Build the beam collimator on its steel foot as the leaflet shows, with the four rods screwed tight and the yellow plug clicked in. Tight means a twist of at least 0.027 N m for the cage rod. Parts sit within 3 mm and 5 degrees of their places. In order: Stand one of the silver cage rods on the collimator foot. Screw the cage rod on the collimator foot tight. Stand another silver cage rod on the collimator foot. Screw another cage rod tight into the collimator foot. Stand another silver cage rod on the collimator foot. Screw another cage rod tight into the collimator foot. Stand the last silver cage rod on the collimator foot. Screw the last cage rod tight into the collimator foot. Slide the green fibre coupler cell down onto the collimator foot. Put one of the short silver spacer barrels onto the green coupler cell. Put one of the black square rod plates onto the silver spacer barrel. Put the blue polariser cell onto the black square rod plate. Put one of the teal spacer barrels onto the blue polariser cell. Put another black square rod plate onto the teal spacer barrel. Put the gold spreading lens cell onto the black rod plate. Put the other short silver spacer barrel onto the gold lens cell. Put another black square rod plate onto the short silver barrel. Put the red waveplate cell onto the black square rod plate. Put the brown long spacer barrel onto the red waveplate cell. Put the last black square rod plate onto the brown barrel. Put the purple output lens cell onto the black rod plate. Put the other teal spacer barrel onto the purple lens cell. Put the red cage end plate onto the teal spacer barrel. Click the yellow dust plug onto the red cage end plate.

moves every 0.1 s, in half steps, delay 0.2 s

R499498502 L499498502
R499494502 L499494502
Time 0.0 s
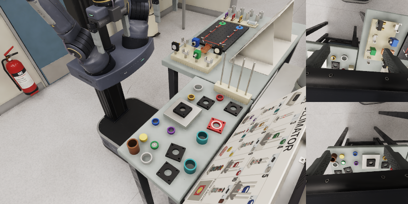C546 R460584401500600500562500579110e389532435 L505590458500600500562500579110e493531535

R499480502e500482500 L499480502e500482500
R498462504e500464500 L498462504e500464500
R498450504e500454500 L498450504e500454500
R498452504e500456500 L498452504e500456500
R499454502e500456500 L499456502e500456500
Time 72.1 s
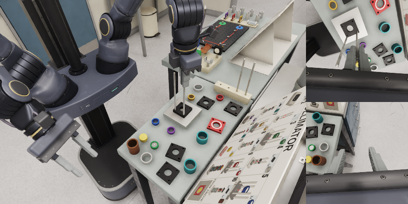C546 R448615309557577470454500411048e370519367 L515610374500600500523500403005e500532448

L497498501500600500506
L497498501500582500500
L497498501500548500500
L499500502
hold
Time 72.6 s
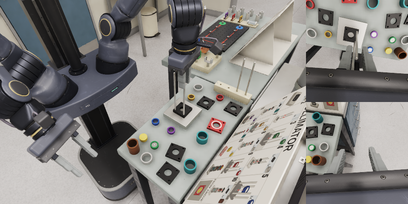C546 R448615309557577470454500411048e369519367 L515610373500600500439500421012e505536450

hold
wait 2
L499498502500454500500
L499498502500408500500
L497498501500386500500
L497498501500386500500
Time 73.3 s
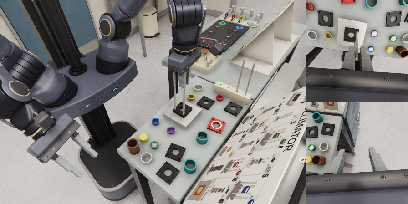C546 R448615309557577470454500411048e370519367 L515610374500600500447500415011e504536450

L499498502500388500500
L499498502500386500500
L499498502500386500500
L498498504500388500500
L498498504500388500500
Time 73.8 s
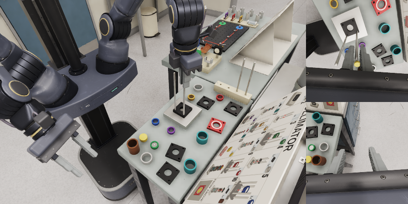C546 R448615309557577470454500411048e370519367 L515610373500600500547500412011e499532448

L497498501501388498500
L499500502501386498500
L499500502500386500500
L499498502500386500500e490494493
L499498502500388500500
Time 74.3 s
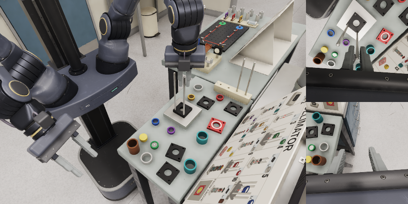C546 R448615309557577470454500411048e370519367 L515610374500600500600500496011e493529446

L499498502500386500500
L499498502500388500500
L497498501500386500500
L499498502500386500500
L499498502500386500500
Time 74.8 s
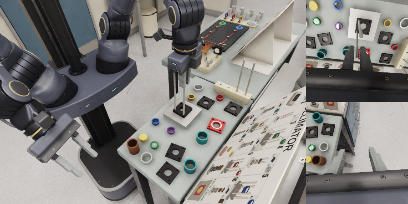C546 R448615309557577470454500411048e370519366 L515610374500600500563500578011e489527443

L499498502500388500500
L497500501501388498500
L497500501501386498500
L498498504500390500500
L498498504498390499496
